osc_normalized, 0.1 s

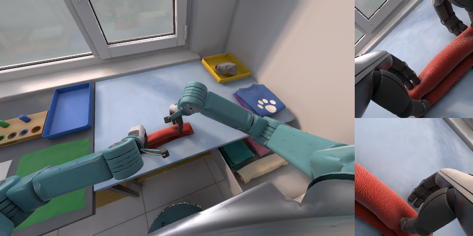R 483 -128 732, -23 4 -97, 97 6 -22, 32, tips 15 23 124, 21 71 125, 4 71 126. L 442 22 740, 5 -5 -100, -100 4 -5, 33, tips 15 -23 124, 21 -70 125, 3 -71 125. Base. Head -20 54. Camera 202 -25 1205, 55 -20 -81, -34 -94 0

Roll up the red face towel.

[0.000, 0.000, 0.000, 0.000, 0.000, 0.000, 0.54, 0.000, 0.000, 0.000, 0.000, 0.000, 0.000, 0.000, 0.000, 0.000, 0.000, 0.000, 0.000, 0.000, 0.000, 0.000, 0.33, 0.000, 0.000, 0.000, 0.000, 0.000, 0.000, 0.008, 0.002, 0.005, 0.000, 0.000, 0.000, 0.000, 0.000]
